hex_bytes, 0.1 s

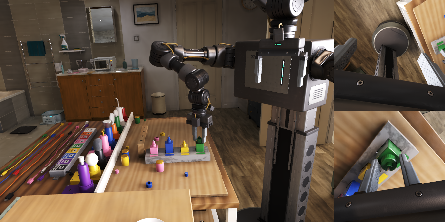R 130 477 1044, 1 100 0, 82 0 -57, 35. L 325 147 715, 0 100 0, -72 0 69, 110. Base. Camera 580, -2 30 95, 100 5 0

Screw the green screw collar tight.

8008008008017FF81EDA6800800800800800800000800800800
